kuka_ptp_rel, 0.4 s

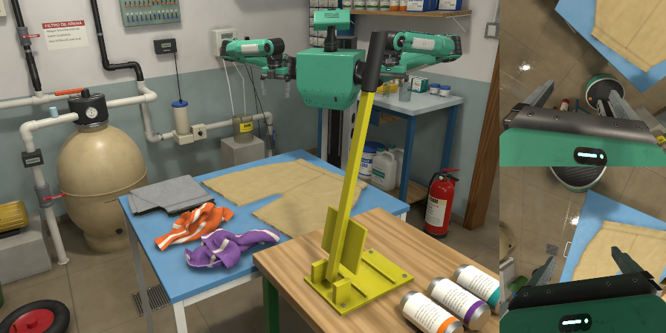R joints 113 24 -92 93 -69 96 -111, 565 -57 1139, 0 0 -100, 0 100 0, 110. L joints 139 60 -123 93 113 -100 28, 551 439 1172, 0 0 -100, 0 -100 0, 110. Torso joints 596. Base. Camera 2141 819 1586, -76 -50 -41, -53 85 -5

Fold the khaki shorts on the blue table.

R: PTP_REL {A1 0.02, A2 0.09, A3 0.02, A4 0.10, A5 0.01, A6 -0.01, A7 0.02}
L: PTP_REL {A1 0.05, A2 -0.01, A3 0.02, A4 0.08, A5 0.02, A6 -0.02, A7 0.09}
SET_base({forward 10.4, left -73.5, turn_left 6.39})
